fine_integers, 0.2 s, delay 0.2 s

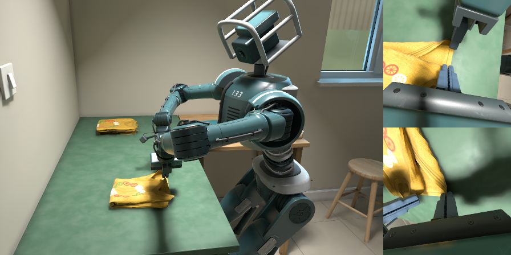R 352 -91 24, -2 40 -92, 3 -92 -40, 3. L 357 -15 47, -1 -52 -85, -100 -3 4, 2. Base. Camera 436 1079 616, -15 -93 -33, -99 15 3
35190,-9114,2407,-27345,-469,211,254,35739,-1513,4699,19421,-18561,5116,195,0,0,0

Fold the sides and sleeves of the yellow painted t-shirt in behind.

35192,-9118,2406,-27342,-467,209,324,36489,-228,7025,18975,-18143,4764,293,-18,8,-1
